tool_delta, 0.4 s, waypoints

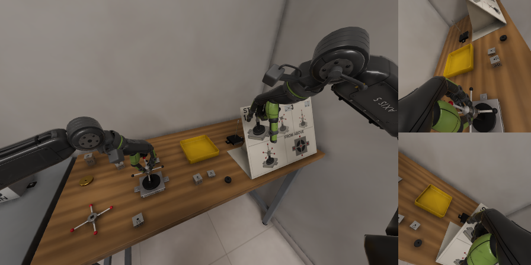R 183 217 349, 0 100 0, -27 0 96, 72, tips 15 -12 123, 15 105 124, 6 44 74, -10 41 67, -22 39 59. L -189 378 336, 0 100 0, -65 0 -76, 9, tips 15 -35 123, 24 -58 125, 5 -59 125, -10 -43 56, -22 -42 51. Base. Camera 1342, 0 56 83, 100 0 0

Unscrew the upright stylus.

R499501500500500500501t500500500i500500500m500500500r500500500l500500500 L501499501500500413491t503480493i498510496m500511495r500500500l501501501 B500500500
